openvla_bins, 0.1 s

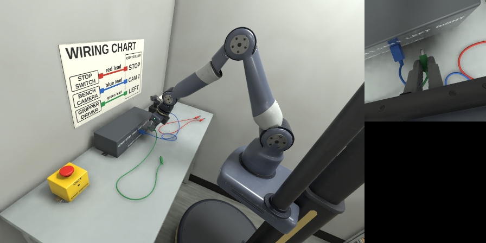R -155 34 867, -48 66 58, 40 -42 81, 11. Base. Camera 576, 18 -83 -53

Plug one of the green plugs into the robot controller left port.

124 128 131 128 126 127 0 128 128 128
